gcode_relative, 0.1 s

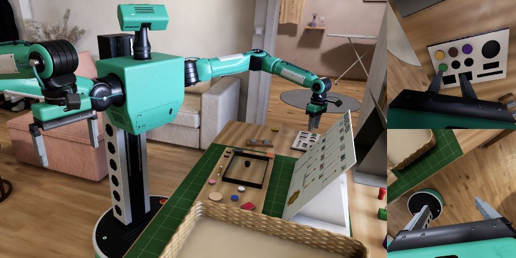R 444 -531 305, 0 0 -100, 0 -100 0, 110. L 604 586 63, 0 0 -100, -14 -99 0, 42. Base. Camera 1054 -788 624, -61 68 -40, 74 67 1

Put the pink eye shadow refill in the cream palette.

T1 G91 G1 X-0.1 Y-0.5 Z-0.2
T2 G91 G1 X-4.1 Y-23.3 Z3.9
